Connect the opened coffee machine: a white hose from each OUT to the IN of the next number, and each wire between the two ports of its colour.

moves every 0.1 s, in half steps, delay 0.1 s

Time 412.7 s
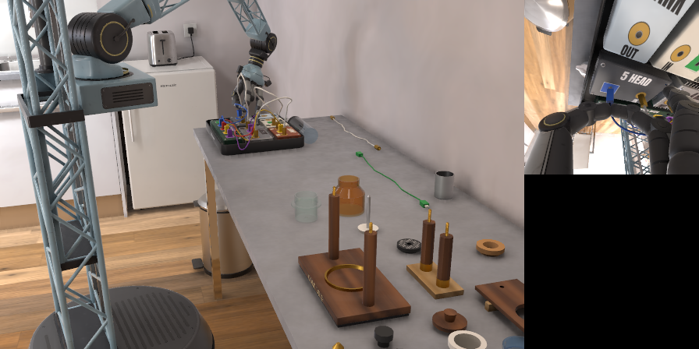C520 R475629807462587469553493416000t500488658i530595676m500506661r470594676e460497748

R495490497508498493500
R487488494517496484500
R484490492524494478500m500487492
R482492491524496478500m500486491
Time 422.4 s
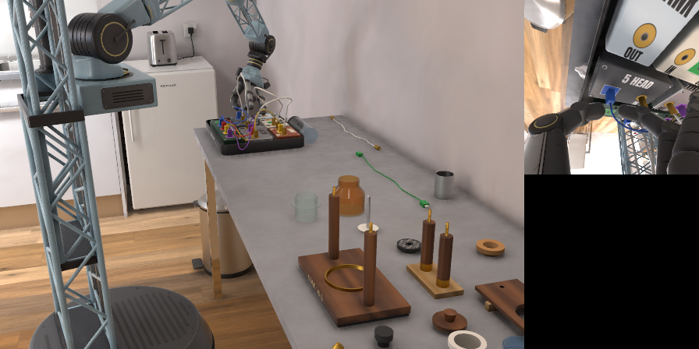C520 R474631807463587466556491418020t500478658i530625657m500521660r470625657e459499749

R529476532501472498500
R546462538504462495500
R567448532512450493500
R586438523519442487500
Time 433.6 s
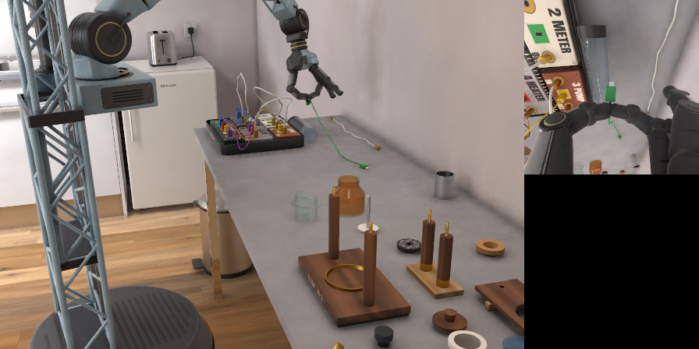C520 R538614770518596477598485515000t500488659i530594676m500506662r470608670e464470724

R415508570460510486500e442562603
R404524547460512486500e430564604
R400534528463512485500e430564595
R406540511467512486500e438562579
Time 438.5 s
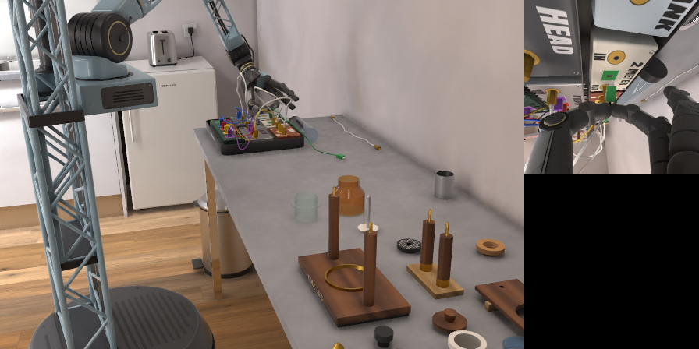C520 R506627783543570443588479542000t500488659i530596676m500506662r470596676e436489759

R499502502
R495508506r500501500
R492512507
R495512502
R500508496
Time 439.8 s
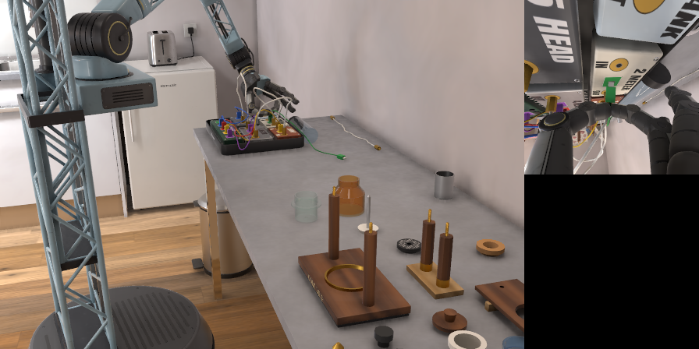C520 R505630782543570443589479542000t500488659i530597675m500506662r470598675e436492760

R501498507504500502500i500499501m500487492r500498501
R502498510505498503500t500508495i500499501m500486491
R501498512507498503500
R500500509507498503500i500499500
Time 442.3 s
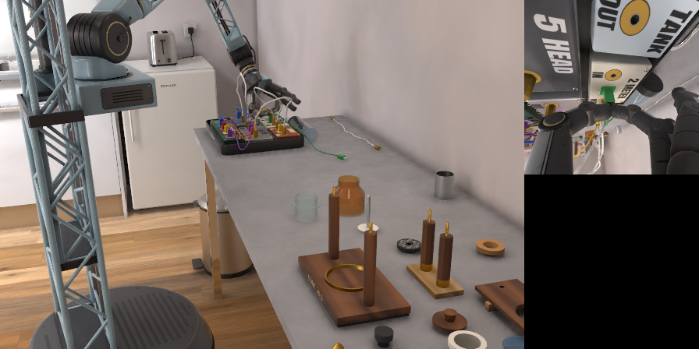C520 R506632786541577451589479542000t500489657i530607670m500507660r470607670e439490757

R504502502500500500500i500502499r500502499
R504502502r500502499
Ri500501499
hold
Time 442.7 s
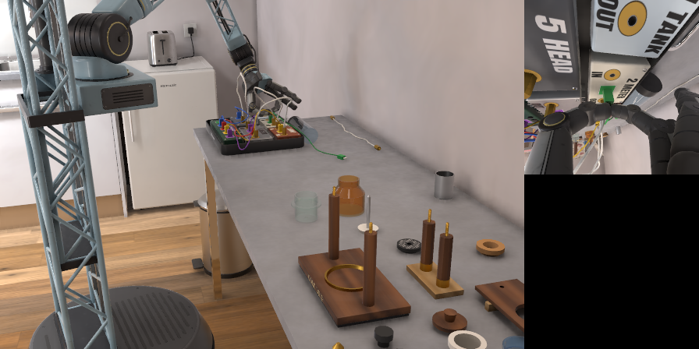C520 R506632787540578452589480542000t500488658i530610669m500507661r470609669e439489757

hold
hold
R502502496
R502498496
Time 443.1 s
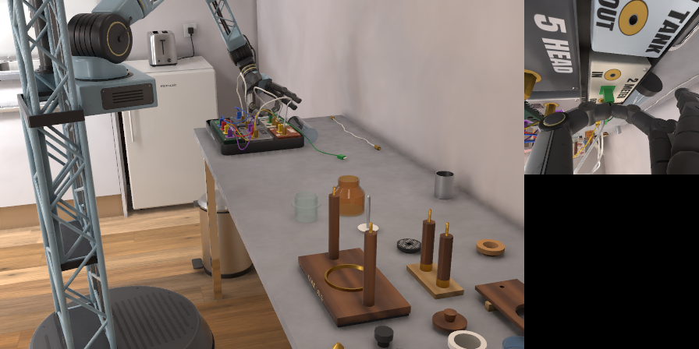C520 R506631787541577452589479542000t500488658i530610668m500507661r470610668e439489757

R502496496
R501496498
hold
Ri500501500
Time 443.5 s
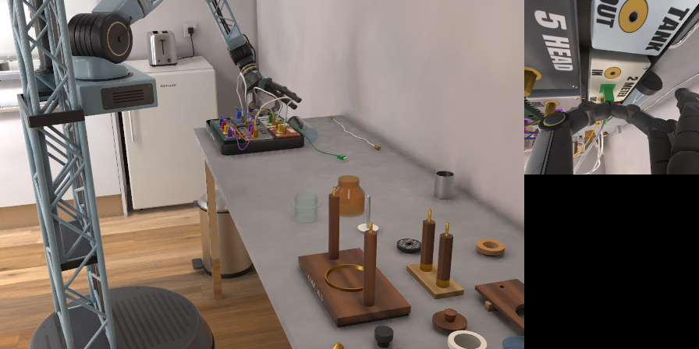C520 R506631786541577451589479542000t500488659i530610668m500506662r470610668e439488757

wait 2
Rt500502498i500501499m500496497r500502499
Rt500497499i500506495m500503498r500507495
Rt500491499i500512491m500511498r500512491
R500498500t500490500i500513490m500514499r500511491
R500498500t500492500r500508493
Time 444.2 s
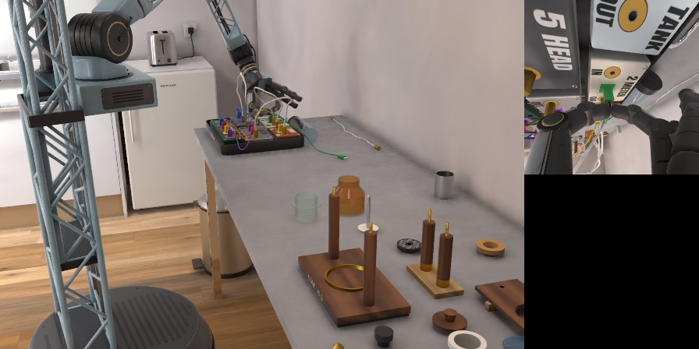C520 R506631786541577451589479542001t500485658i530617664m500510660r470617664e439488757

hold
Rr500505496
hold
Rr500503497
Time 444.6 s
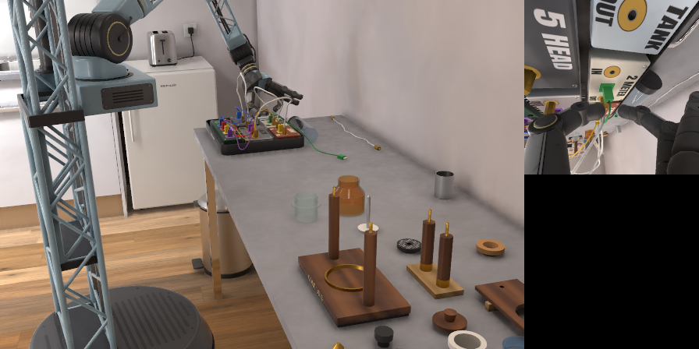C520 R506630786541577451589479542019t500478658i530625657m500520660r470622660e439488756

hold
R497494510
R494480531
R498466541502496501500
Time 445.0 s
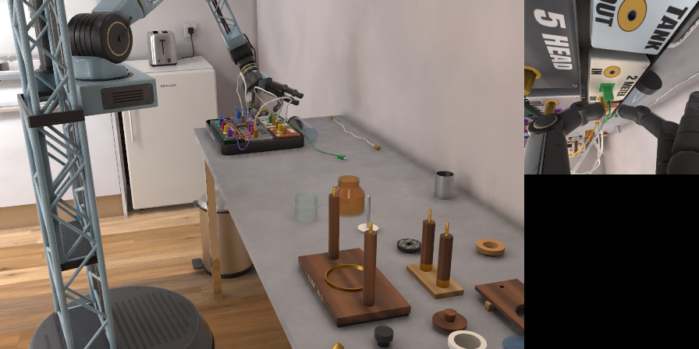C520 R506630787541577451589479542020t500477658i530625657m500520660r470625657e439488757

R511458541505486504500
R534450527511474510500
R557444516516462517500
R569440504518454522500
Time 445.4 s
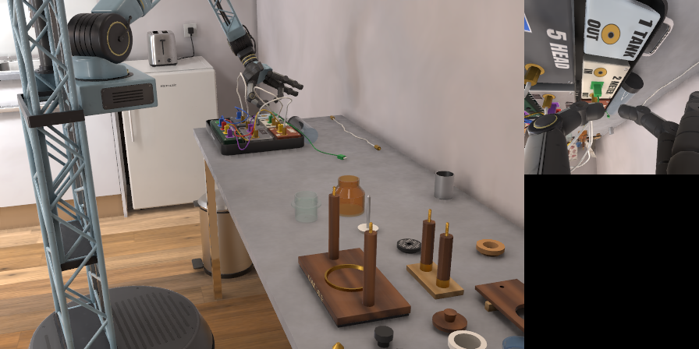C520 R508622795543580458585481549020t500477658i530625657m500520660r470625657e439483754

R572444497517450524500
R571450494516450523500e556442411
R564462482514450522500e543452423
R557476469510452520500e540462430
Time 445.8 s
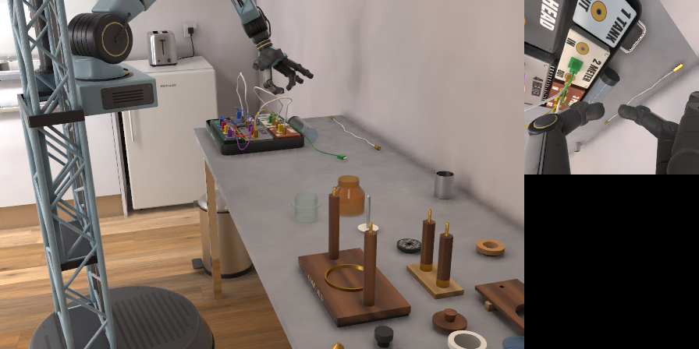C520 R522611796539590482567486573020t500477658i530625657m500520660r470625657e450470737

R552486461508452520500e544472430
R548492459507452519500e552482429
R545494457505454518500e554490428
R542494458503456517500e559498428
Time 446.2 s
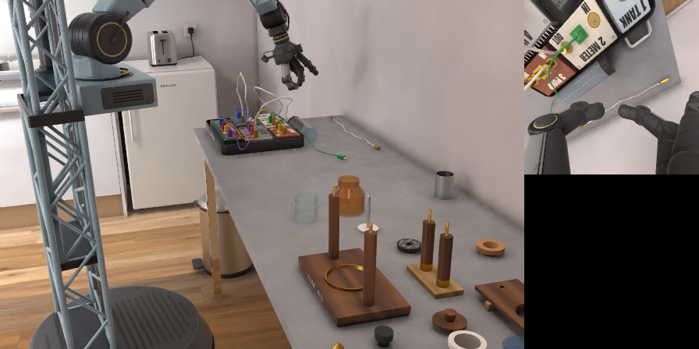C520 R533608790530595499539489591020t500477658i530625657m500520660r470625657e458464723

R545496457501456516500e560506431
R547496458500454518500e564516431
R545496457500454518500
R548494454498450519500
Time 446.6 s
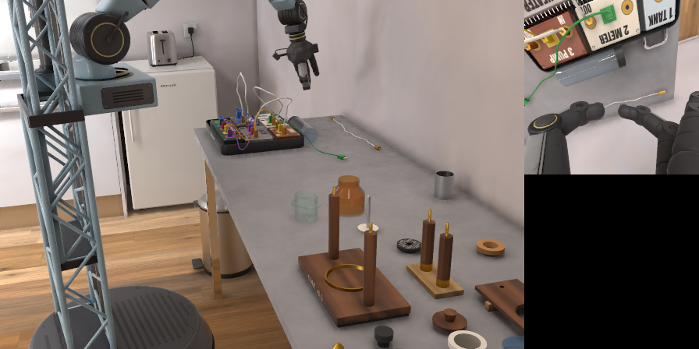C520 R541606781518598507509491599020t500477658i530625657m500520660r470625657e470465709

R553494450495446520500
R553498441493440523500
R545504429491434523500
R538510416490432522500
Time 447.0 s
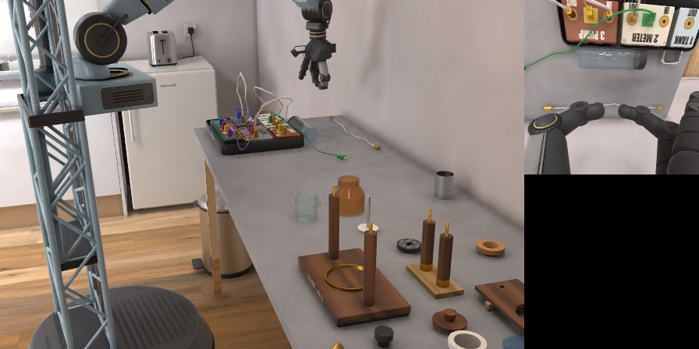C520 R551605771501600508472493596020t500477658i530625657m500520660r470625657e485473694

R530512410487430518500
R526516408485430517500
R523516409483430516500
R524516407481430513500
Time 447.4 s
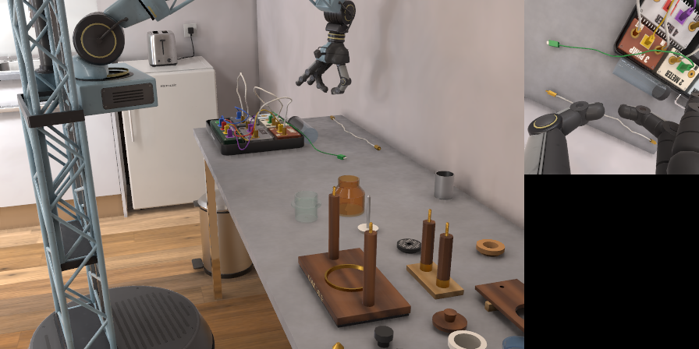C520 R558607753486599496430493571020t500477658i530625657m500520660r470625657e494484685

R522516408480430510500
R517520408477430507500
R512530406477430507500
R504550404476430504500
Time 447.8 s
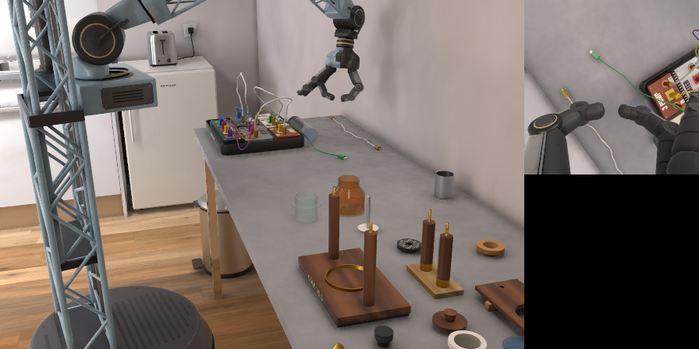C520 R562610734485596476405493530020t500477658i530625657m500520660r470625657e498488682

R493574399475430501500
R486584405479436499500e502500492
R482580416481444498500e502500492
R485562433484456497500
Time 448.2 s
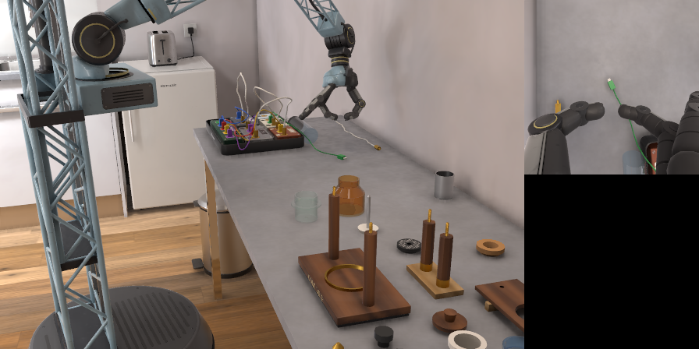C520 R562623713499591458402491483020t500477658i530625657m500520660r470625657e498488679

R488544455488468497500
R492528474495480497500
R494516484496490498500
R498506490498496499500
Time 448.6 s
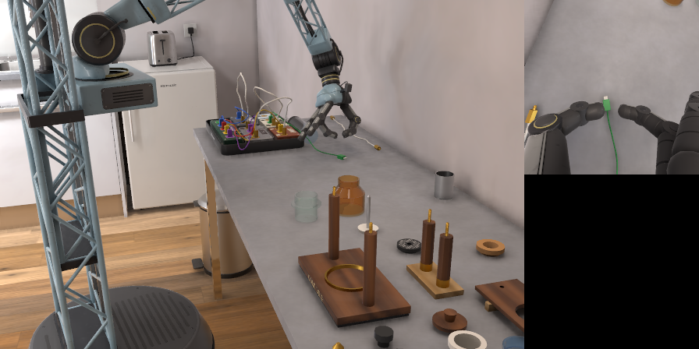C520 R560633703512587452409490460020t500477658i530625657m500520660r470625657e498488679

R498502499
hold
hold
R495516511500496500500
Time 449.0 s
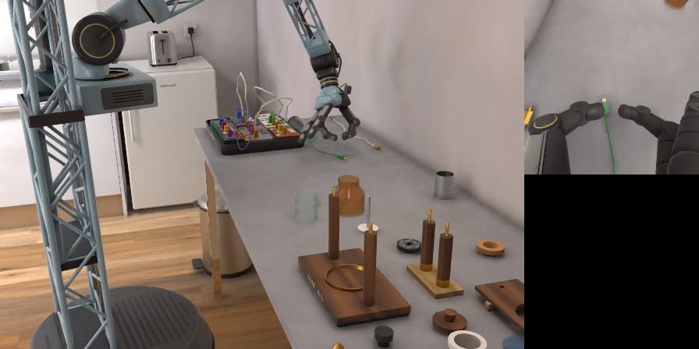C520 R560634702513587452410490458020t500477658i530625657m500520660r470625657e498488679

R491530523498492499500
R490536526498490499500
R493532523498492499500
R495522515500494500500
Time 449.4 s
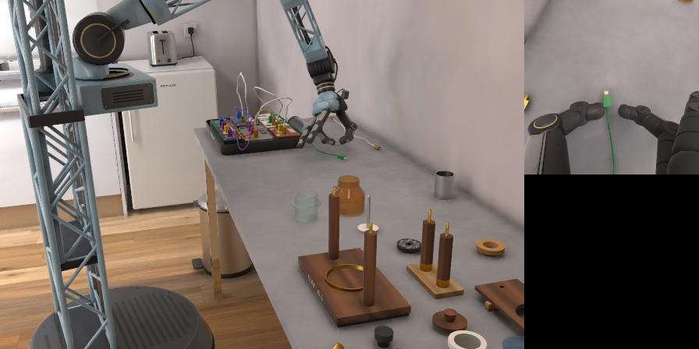C520 R558640706516586452412490454020t500477658i530625657m500520660r470625657e498491683

R497514512
hold
hold
hold
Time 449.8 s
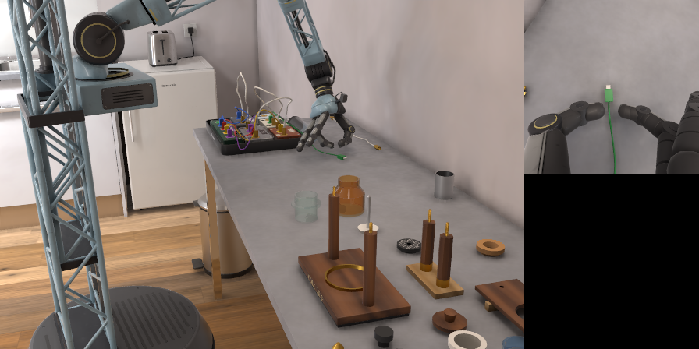C520 R558642708517586452413490452020t500477658i530625657m500520660r470625657e499493685

R500504500
R500508500
R499510502
R499510502
R499510502
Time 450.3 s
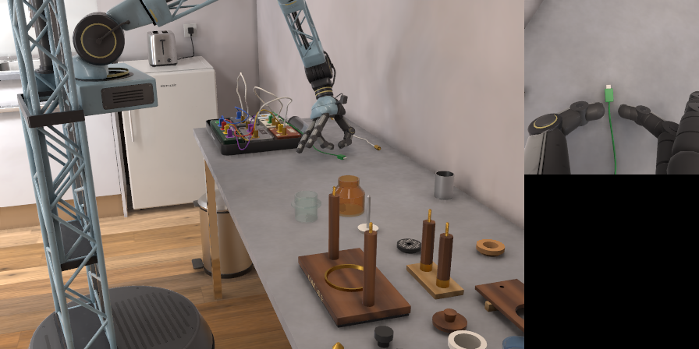C520 R558644708517586452413490452020t500477658i530625657m500520660r470625657e499494686

R499510502
R499510502
R499510502
R500510500
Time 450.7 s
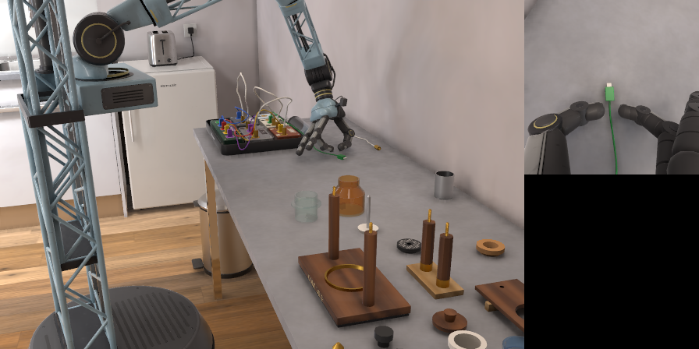C520 R557646708517586452413490452020t500477658i530625657m500520660r470625657e500496686

R500510500
R500508500
R499508502500498500500
R500508500
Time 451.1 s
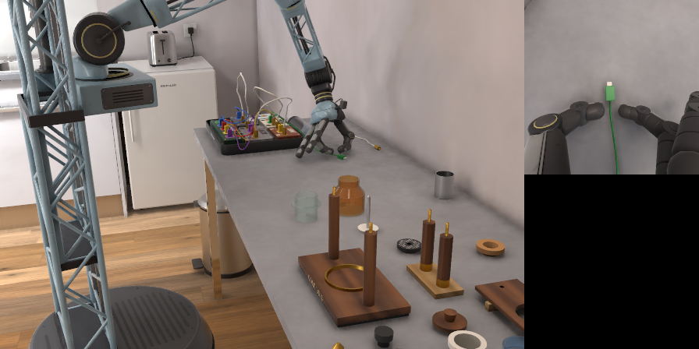C520 R557648708517586452413490452020t500477658i530625657m500520660r470625657e500497687

R500510500
R502508501e504508495
R500506500
R500508500
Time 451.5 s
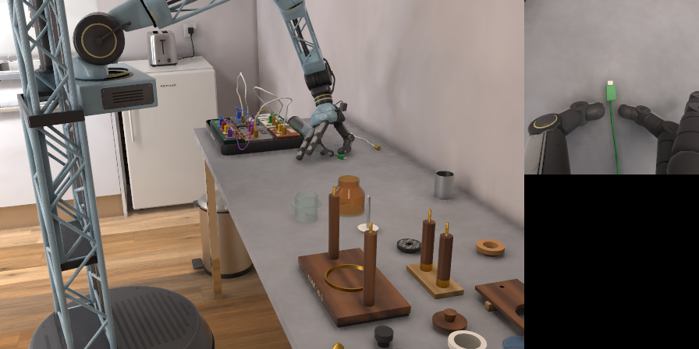C520 R558650708517586452413490452020t500477657i530625657m500520660r470625657e501499687

R498510499500500500500
R498500499
hold
Rt500499502
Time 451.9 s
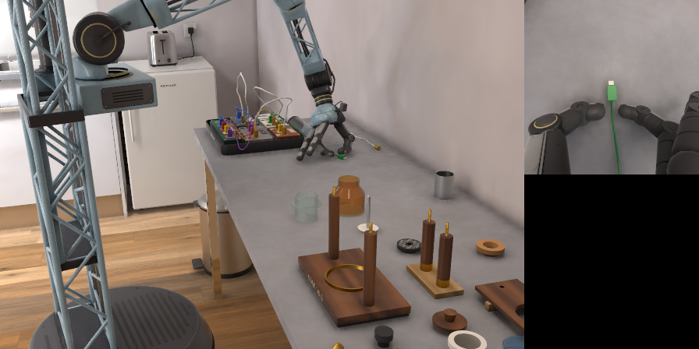C520 R558650709517586452413491452019t500478657i530625657m500520660r470625657e501499687

R500500500
hold
Rt500499501
Rt500502500m500497500
Rt500505500m500495500
Rm500495500
Rt500504500m500495500
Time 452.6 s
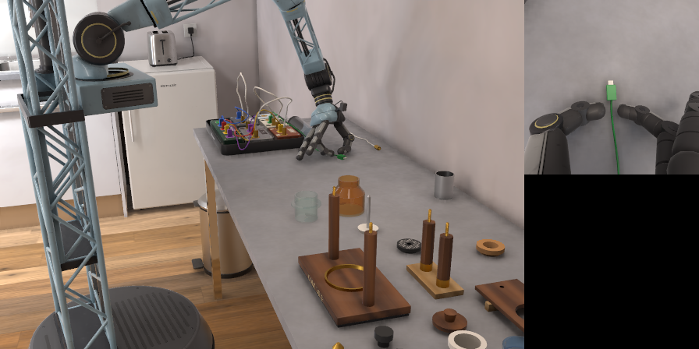C520 R558650709517586452413491452016t500479658i530625657m500518660r470625657e501499687

Rt500503500m500495500
Rt500503500m500495500
Rt500503500m500495500
Rt500504500m500495500
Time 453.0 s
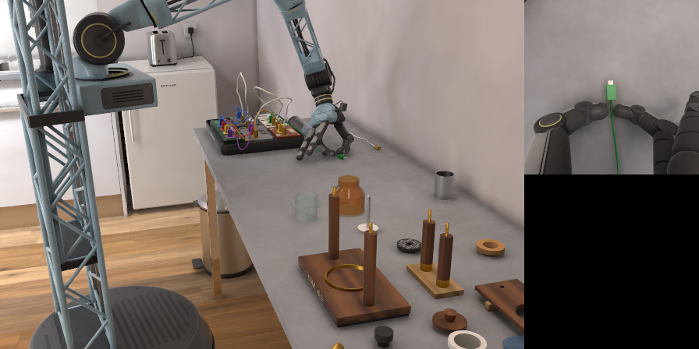C520 R558650709517586452413491452006t500483658i530625657m500512660r470625657e501499687

Rt500504500m500496500
Rt500504500
Rt500504500m500496500
Rt500505500m500495500
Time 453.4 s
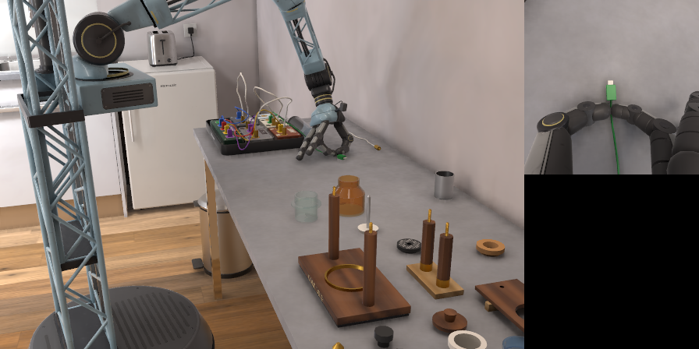C520 R558650708517586452413490452000t500487658i530625657m500508660r470625657e501499687

hold
Rt500505499
Rt500503497i500499501m500494496r500499501
Rt500506496i500496504m500489493r500493506
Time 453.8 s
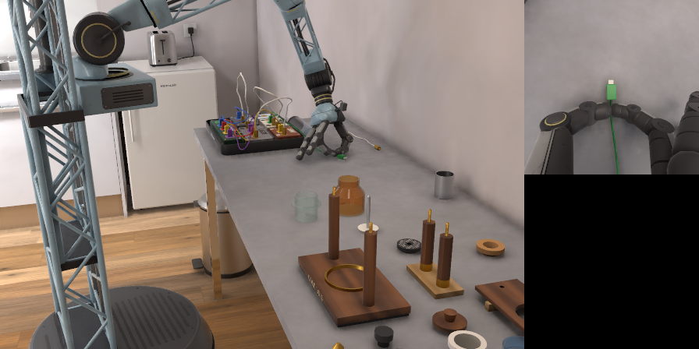C520 R558650709517586452413491452000t500489659i530625657m500507662r470625657e501499687

R498500499t500508494i500492507m500485490
R498494499i500491507r500492506
R500484500i500492507r500492506
R502474501t500508495i500492506m500487492r500492506
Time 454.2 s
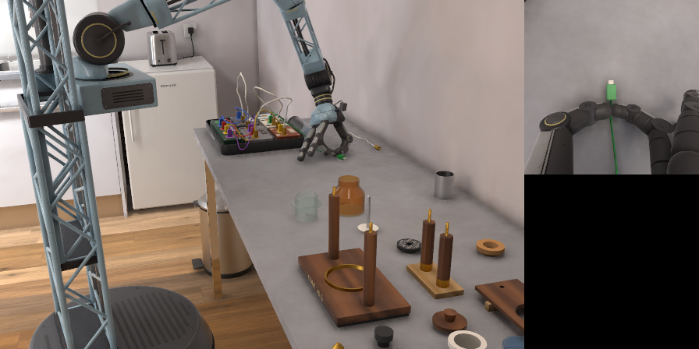C520 R557649708517586452413490452000t500489659i530618663m500507662r470619662e501498687

R500466500t500506496i500492505m500490494r500492505
R498458499t500504497i500492505m500492495r500492505
R498456499r500492505
R500464500i500494503r500492505
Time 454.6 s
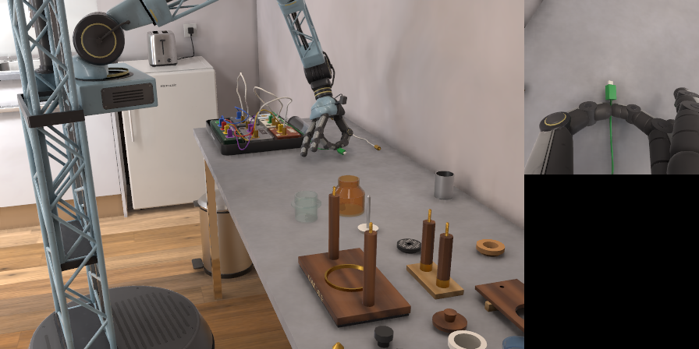C520 R557643709517586452413491451000t500489659i530607670m500507662r470608669e499493685

R501478498t500505497i500495503r500492505
R503488499i500495502r500494503
Ri500496502
hold
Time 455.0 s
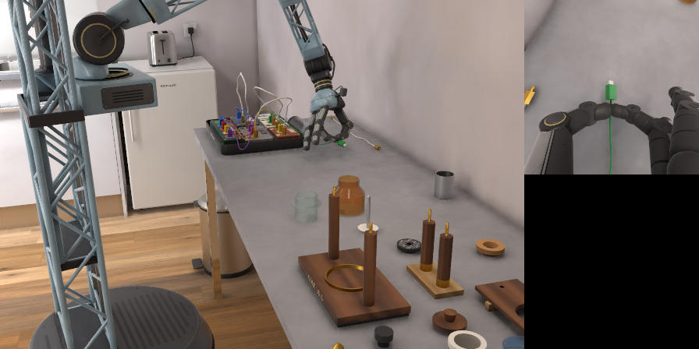C520 R557637708517586452413491451000t500489659i530602673m500507662r470600674e497489684

Ri500498501
hold
hold
hold
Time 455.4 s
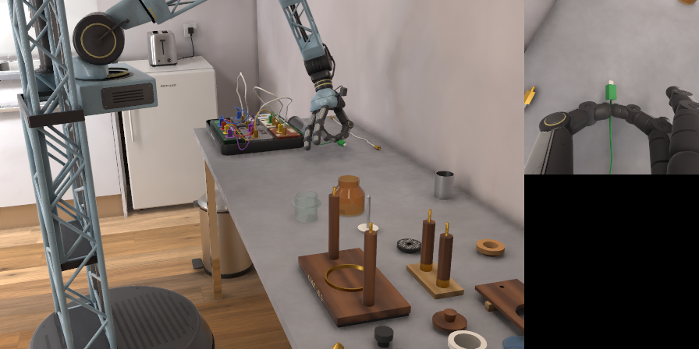C520 R558637708517586452413490452000t500489659i530599675m500507662r470598675e497489684

hold
hold
R500488509502506501500
R501472521502514501500
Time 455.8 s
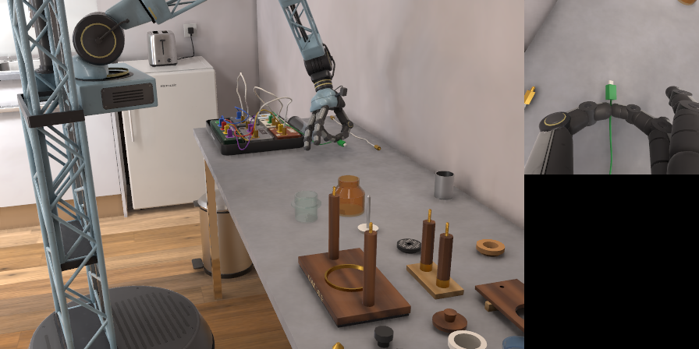C520 R558637708517586452413490452000t500489659i530598675m500507662r470598675e497490685

R504454533504524500500
R505442545506530501500
R509426555506538501500i500499500m500491495r500499500e496494503
R511412565509544500500t500506496i500498501m500490494r500498501
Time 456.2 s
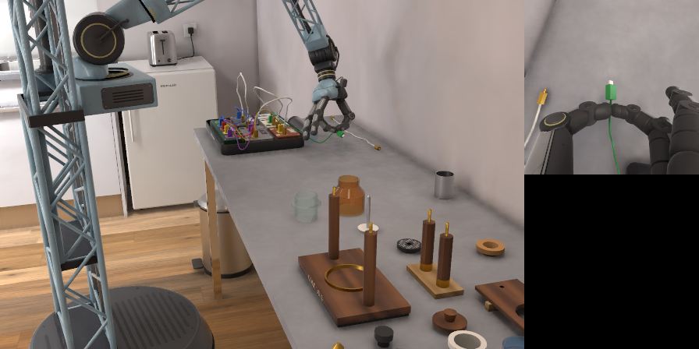C520 R558629715510588453407492465000t500489659i530598675m500507662r470598675e496488685

R512402572509550500500i500498501m500489493
R510396576510552498500t500507496i500498501m500488493r500498501
R507396579510554498500t500508495m500487492
R501400580511556496500t500509495m500486491
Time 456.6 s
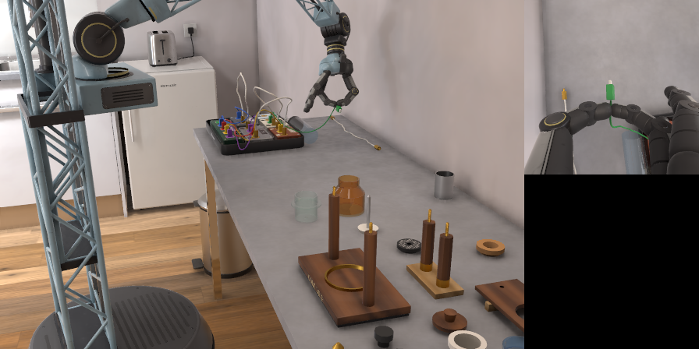C520 R560610729495590458400494498000t500489659i530596676m500507662r470596676e495486688

R485412586511558496500
R464426594512560494500i500499500
R446438598511562492500
R437446599511562490500
